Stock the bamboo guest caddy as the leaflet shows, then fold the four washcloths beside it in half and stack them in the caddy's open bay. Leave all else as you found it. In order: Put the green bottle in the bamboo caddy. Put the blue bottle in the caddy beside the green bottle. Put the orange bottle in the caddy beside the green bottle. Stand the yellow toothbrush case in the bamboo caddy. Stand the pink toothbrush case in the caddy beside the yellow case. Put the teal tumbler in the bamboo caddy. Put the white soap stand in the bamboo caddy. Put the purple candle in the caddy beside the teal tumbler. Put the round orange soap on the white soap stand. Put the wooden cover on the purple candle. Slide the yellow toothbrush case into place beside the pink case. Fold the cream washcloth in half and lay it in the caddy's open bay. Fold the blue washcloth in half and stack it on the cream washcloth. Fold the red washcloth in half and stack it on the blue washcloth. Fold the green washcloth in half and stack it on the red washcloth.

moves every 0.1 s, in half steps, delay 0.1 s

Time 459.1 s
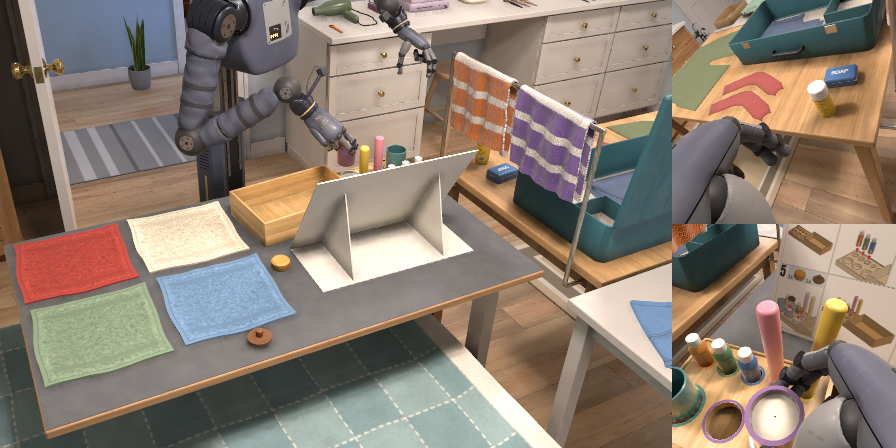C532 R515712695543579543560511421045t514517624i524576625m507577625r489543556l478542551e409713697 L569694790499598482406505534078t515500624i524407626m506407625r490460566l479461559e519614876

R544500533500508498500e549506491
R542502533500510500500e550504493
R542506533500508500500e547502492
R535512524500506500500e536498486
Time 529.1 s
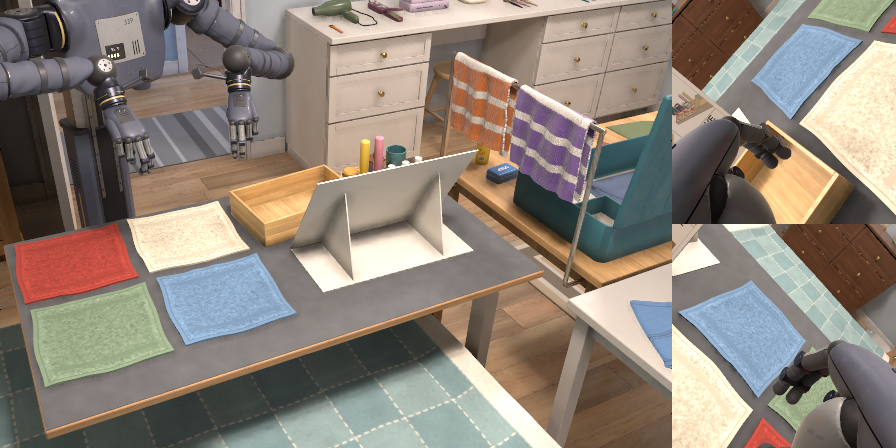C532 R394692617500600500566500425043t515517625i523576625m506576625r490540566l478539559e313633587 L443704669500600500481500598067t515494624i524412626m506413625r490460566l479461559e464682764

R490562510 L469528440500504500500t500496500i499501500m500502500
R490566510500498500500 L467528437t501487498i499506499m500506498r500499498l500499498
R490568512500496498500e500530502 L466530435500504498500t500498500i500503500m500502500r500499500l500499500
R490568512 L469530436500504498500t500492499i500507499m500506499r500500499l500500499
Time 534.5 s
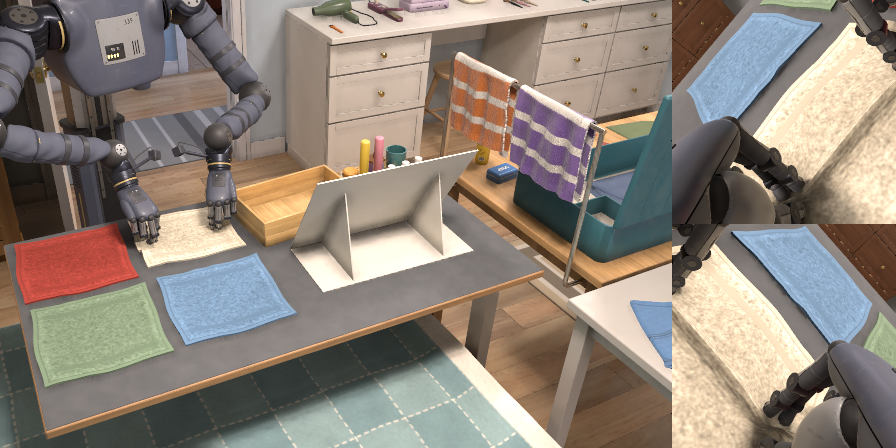C532 R393745622500600500569499427014t515523625i524551626m507551626r490540566l478539559e321662591 L432745640500600499487501599004t515467625i525448626m507449627r490460566l479461559e448700743

Rt502528492i496488495m499489493r500500497l501500497 Lt504467487i495515494m498515491r500500497
Rt503535487i495484492m498485491 Lt505463484i495516493m498517490l501500497
Rm498485492r500500497 Lm497518490r500500497
Ri495484492r500500497l500500498 Lt504464483r500500497l501499498
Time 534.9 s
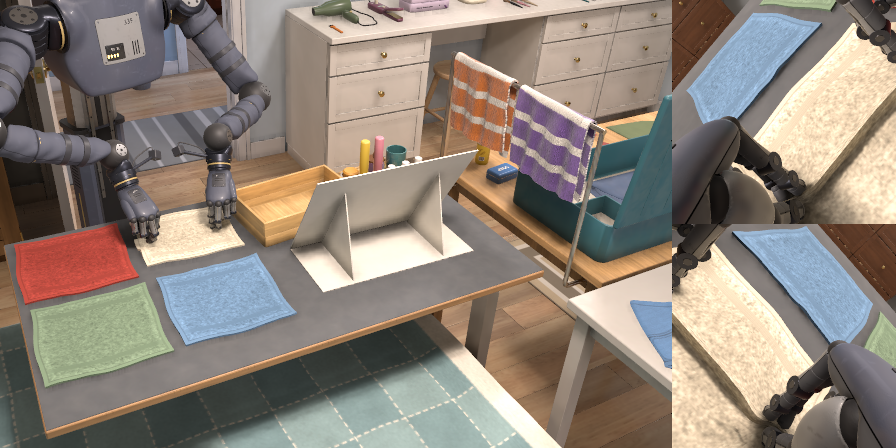C532 R394745622500600500569500427002t516531624i523548625m508548624r490540564l479539557e321662591 L431745640500600499487501599001t515466625i525451625m507449626r490460564l479461557e448700743

Rt503529488l500500498 Lt505464483l501499498
Rm498486492r500500497l500501498 Li496517492m497518489r500500497l500500498
Rt503530488m499485492r500500497l501501498 Ll500500498
Rl500501498 Lr500500497l500500498
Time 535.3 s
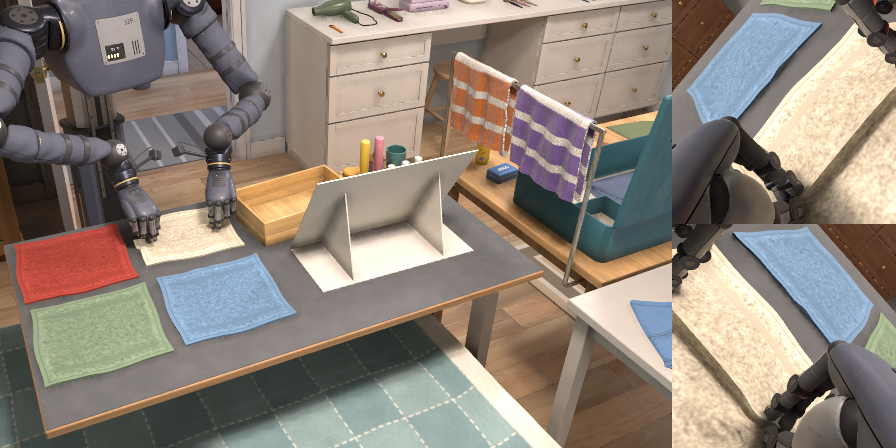C532 R394745622501600500569500427001t516532623i523548625m506547625r490540561l479540555e321662591 L431745640500600499487501599000t514465625i523451625m507450627r490460561l479460555e448700743

Rm498485491r500501498l500501498 Li495517492l500499498
Rr500501498 Lr500499498l500499498
Rl500501498
Rr500501499 Ll500499499
Lr499499499
R496502499r499501499 L502500502
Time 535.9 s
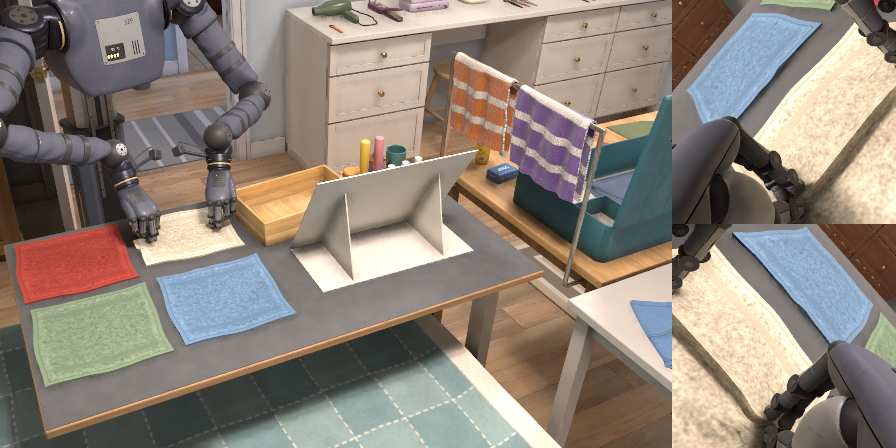C532 R394745622501600500569499427001t516532624i523549625m506547625r490541557l478542551e321662591 L431745640500600499487501599000t515465625i524451625m507450627r491459557l478459551e448700743

R496496499r499501499 L502494502r499499499
R495486497 L502488502r500498499
R496478499r500502499 L502478502
R498474498 L504472501
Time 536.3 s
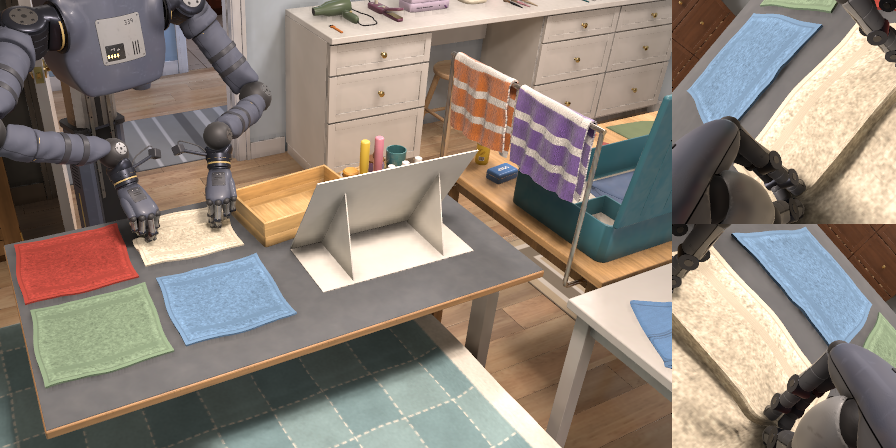C532 R393743622500600500569500427001t516532624i523549625m506546625r490542556l478542551e321661591 L431744640500600500487500599000t515465625i524451625m507450627r490458556l478458551e448699743

R498472498 L504472501
R500470498e497480492 L504470501
R498466498i495483492e497476492 L502464502e517486493
R498458498500498500500e493474493 L502456502
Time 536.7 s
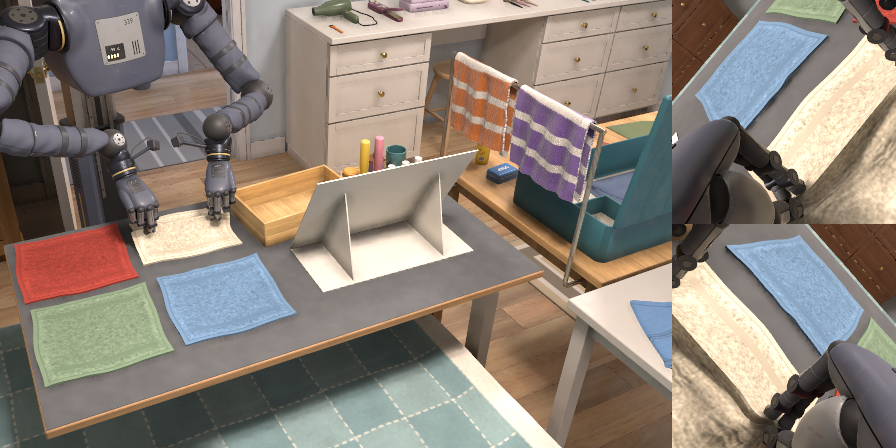C532 R393737622500600500569500427001t516532624i523549625m506546625r490543555l478542551e320658590 L431737641500600500487500599000t514465625i524451625m507450627r490457556l478458551e450698742

R498450498t503531487 L501448504500498500500
R498444498500498500500 L499442504
R496444499500496502500i494485493 L499442504502498500500
R496444501 L501442504502496500500
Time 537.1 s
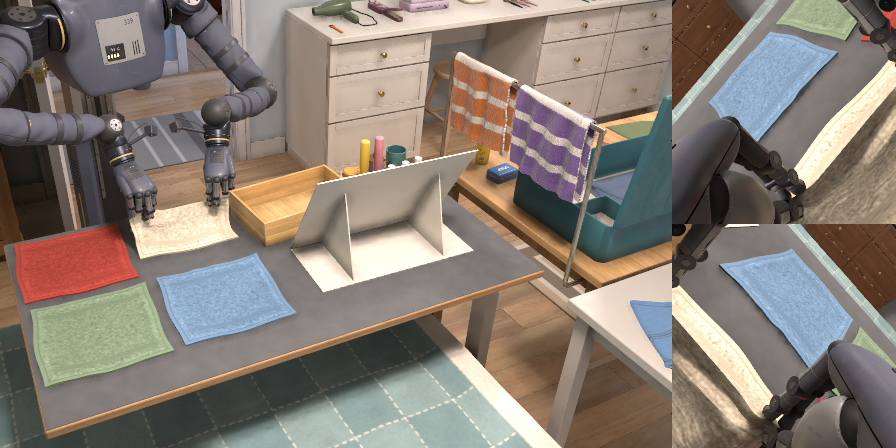C532 R393727622501600500570500428001t516531624i524548625m506546625r490543555l478542551e318652589 L431727641499600499486500599000t514465625i524451625m507450627r490457556l478458551e453695740

R498444498498498500500e495466495 L501444506
R500444500498496500500 L501442506500498498500
R500444502 L501442508500496498500
R501444504500496502500 L502444512500496500500
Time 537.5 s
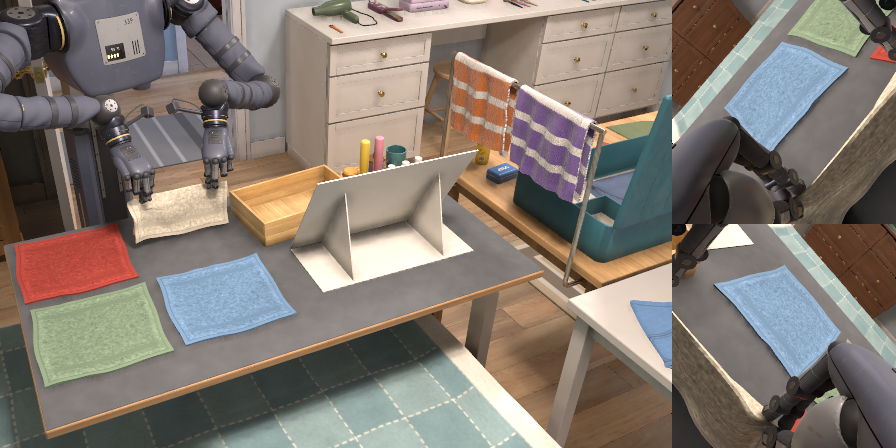C532 R393715622501600500572499430001t516531624i524547625m506546625r490543555l478542551e316646587 L431715642500600500483500599000t514465625i524451625m507449627r490457556l478458551e455692737

R503446506 L504446513500496500500
R505452505500496500500 L506450513502494500500
R505458507500494500500e502474498 L506458513
R503466504e504474499 L506468511500498500500
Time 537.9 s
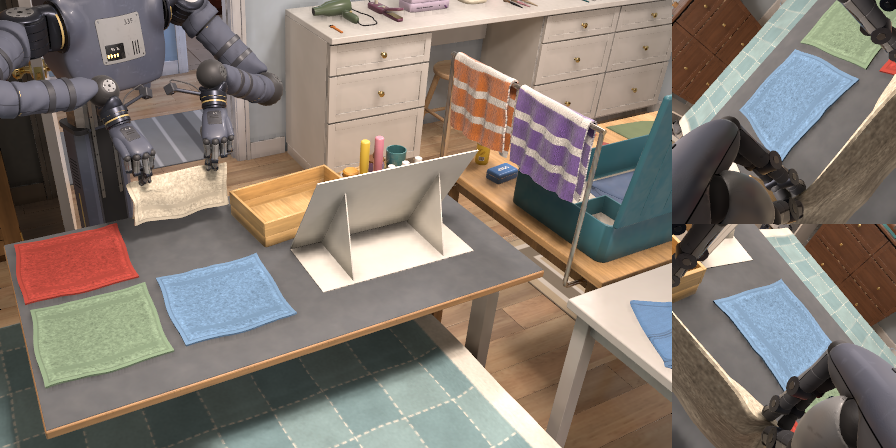C532 R394703624500600500574500432000t516531624i524547625m506546625r490543555l478542551e316640587 L431703645500600500480500598000t514465625i524451625m507449627r490457556l478458551e458689734

R501478504 L505478507500498498500
R500488502 L503486506
L502494502
hold
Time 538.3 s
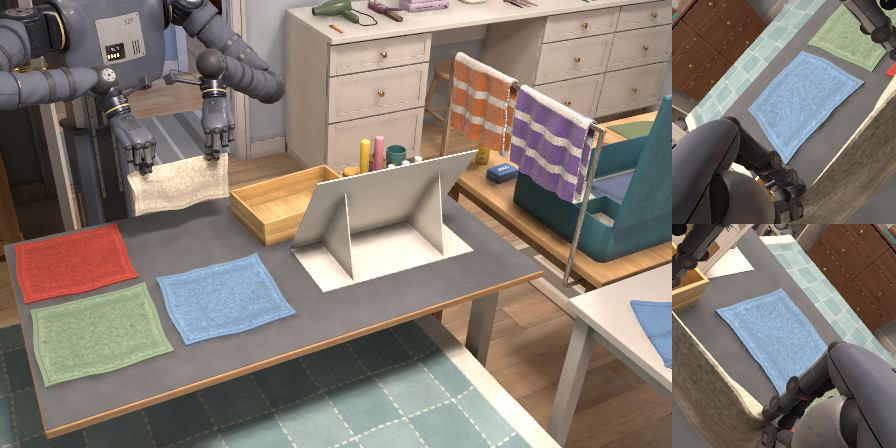C532 R395698625501600500575500434000t516531624i524547625m506546625r490543555l478542551e317637587 L431698646500600500478500598000t514465625i524451625m507449627r490457556l478458551e459688733

R498500498
L502500502500500500500
hold
hold
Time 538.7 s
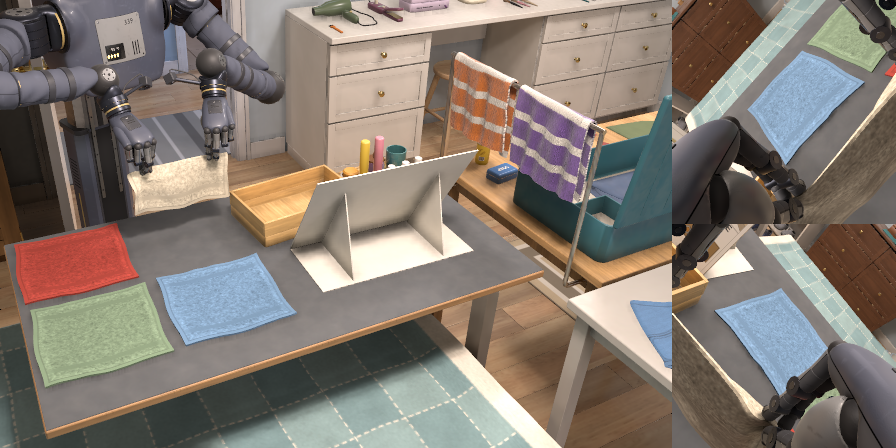C532 R395698625501600500575500434000t516531624i524547625m506546625r490543555l478542551e317637587 L431698646500600500479500598000t514465625i524451625m507449627r490457556l478458551e459688733

hold
hold
hold
hold
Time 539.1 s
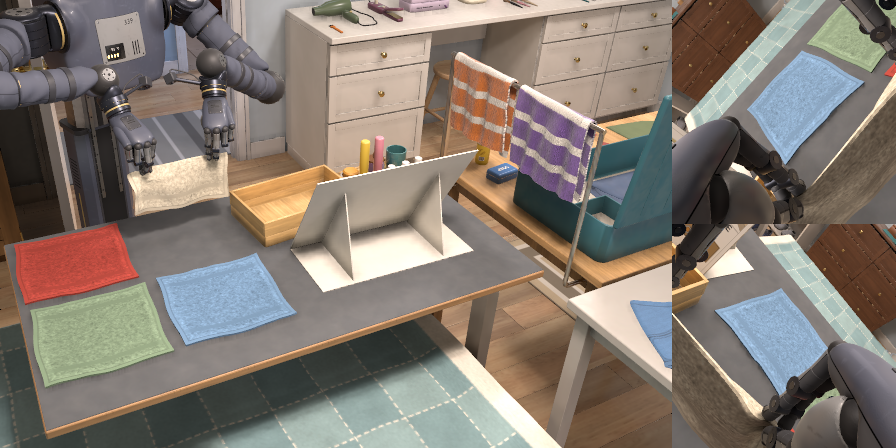C532 R395698625501600500575500434000t516531624i524547625m506546625r490543555l478542551e317637587 L431698646500600500478500598000t514465625i524451625m507449627r490457556l478458551e459688734

hold
hold
hold
hold
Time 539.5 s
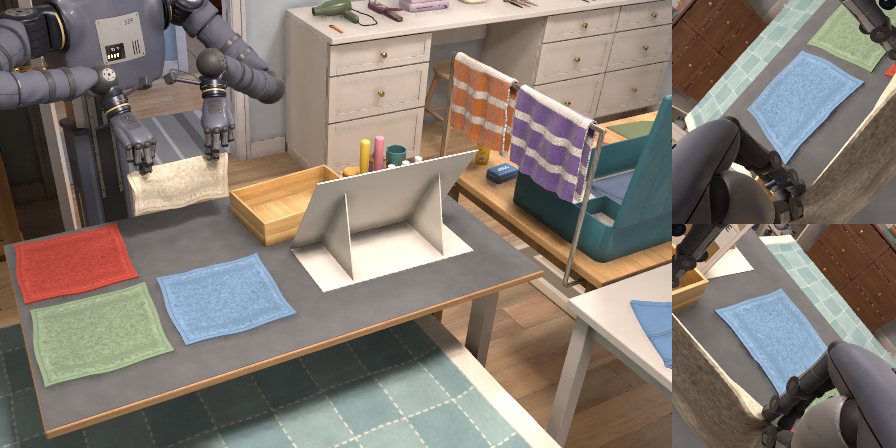C532 R395698625501600500575500434000t516531624i524547625m506546625r490543555l478542551e317637587 L431698646500600500478500598000t514465625i524451625m507449627r490457556l478458551e459688734

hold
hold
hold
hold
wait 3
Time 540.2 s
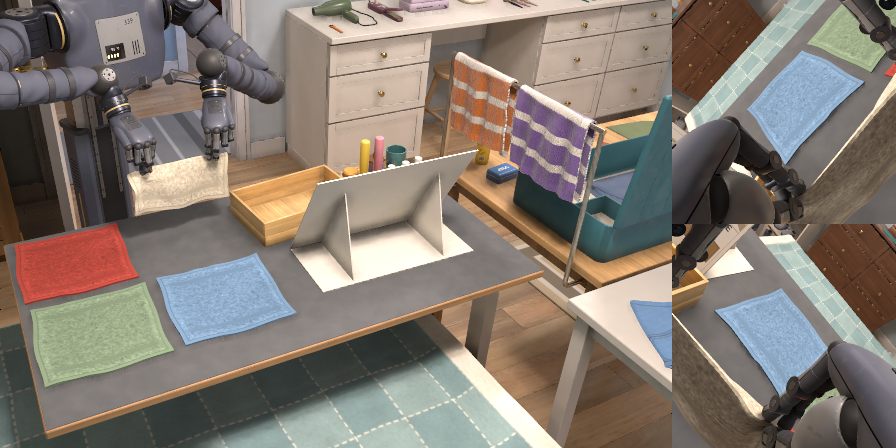C532 R395698625501600500575500434000t516531624i524547625m506546625r490543555l478542551e317637587 L431698646500600500478500598000t514465625i524451625m507449627r490457556l478458551e459688734

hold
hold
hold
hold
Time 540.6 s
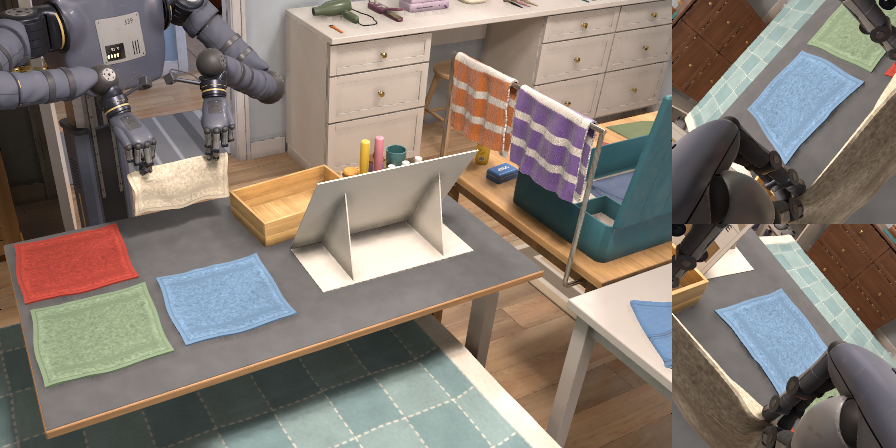C532 R395698625501600500575500434000t516531624i524547625m506546625r490543555l478542551e317637587 L431698646500600500478500598000t514465625i524451625m507449627r490457556l478458551e459688734

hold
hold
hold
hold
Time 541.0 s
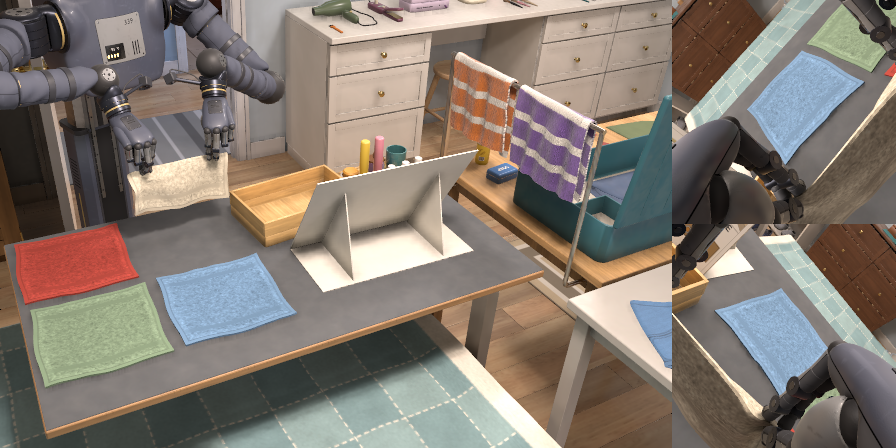C532 R395698625501600500575500434000t516531624i524547625m506546625r490543555l478542551e317637587 L431698646500600500478500598000t514465625i524451625m507449627r490457556l478458551e459688734

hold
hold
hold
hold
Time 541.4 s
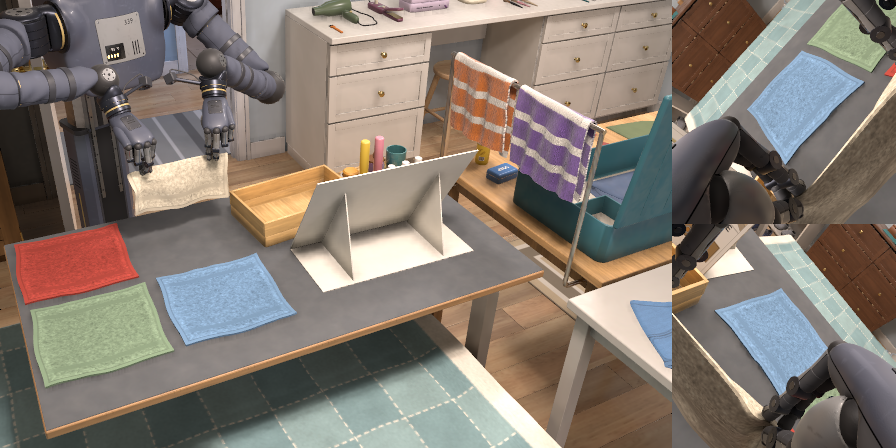C532 R395698625501600500575500434000t516531624i524547625m506546625r490543555l478542551e317637587 L431698646500600500478500598000t514465625i524451625m507449627r490457556l478458551e459688734

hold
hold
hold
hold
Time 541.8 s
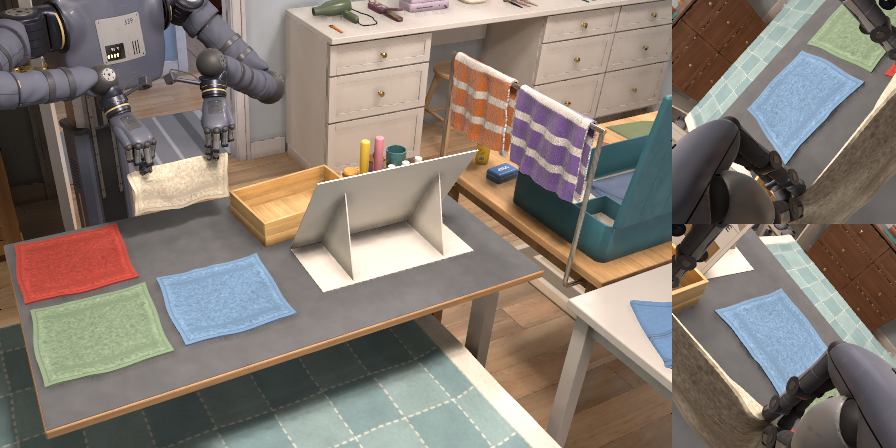C532 R395698625501600500575500434000t516531624i524547625m506546625r490543555l478542551e317637587 L431698646500600500478500598000t514465625i524451625m507449627r490457556l478458551e459688734

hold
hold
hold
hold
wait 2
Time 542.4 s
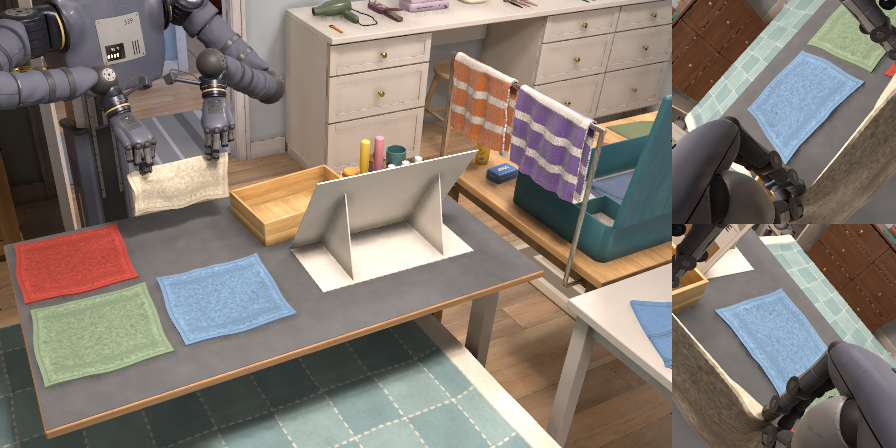C532 R395698625501600500575500434000t516531624i524547625m506546625r490543555l478542551e317637587 L431698646500600500478500598000t514465625i524451625m507449627r490457556l478458551e459688734

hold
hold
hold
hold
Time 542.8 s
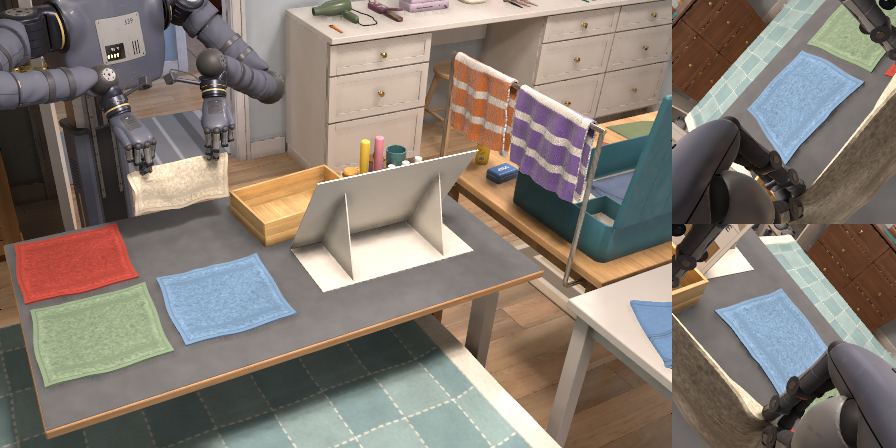C532 R395698625501600500575500434000t516531624i524547625m506546625r490543555l478542551e317637587 L431698646500600500478500598000t514465625i524451625m507449627r490457556l478458551e459688734

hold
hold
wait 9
R509500507 L512498510
R519500517500498500500 L524498520500498500500
